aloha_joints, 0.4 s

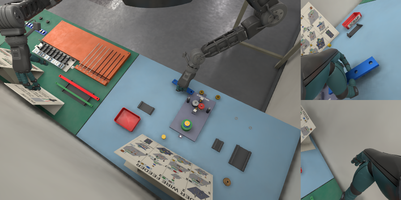R joints -30 59 47 129 66 -80 14, 405 -467 411, 0 0 -100, 100 0 0, 96, tips 15 -12 123, 21 106 124, 4 106 125, -13 107 122. L joints 3 54 -72 117 -16 -43 54, 251 140 21, 4 8 -100, -80 60 1, 13, tips 18 -26 107, 19 -65 108, 7 -44 69, -10 -40 61. Torso joints 526. Base. Camera 751 64 974, -40 -12 -91, -6 99 -10
[0.053, 0.936, -1.263, 2.046, -0.283, -0.756, 0.943, 0.13, 0.018, -0.026, 0.107, 0.019, -0.065, 0.108, 0.007, -0.044, 0.069, -0.010, -0.040, 0.061, -0.530, 1.032, 0.822, 2.243, 1.158, -1.390, 0.246, 1.00, 0.015, -0.012, 0.123, 0.021, 0.106, 0.124, 0.004, 0.106, 0.125, -0.013, 0.107, 0.122, 0.526, 0.000, 0.000, 0.000]

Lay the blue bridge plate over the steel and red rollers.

[0.191, 1.099, -1.213, 2.193, -0.022, -0.768, 0.911, 0.00, 0.019, -0.042, 0.100, 0.021, -0.049, 0.100, 0.007, -0.044, 0.065, -0.010, -0.041, 0.057, -0.530, 1.032, 0.822, 2.243, 1.157, -1.389, 0.246, 1.00, 0.015, -0.012, 0.123, 0.021, 0.106, 0.124, 0.004, 0.106, 0.125, -0.013, 0.107, 0.122, 0.526, 0.000, 0.000, 0.000]
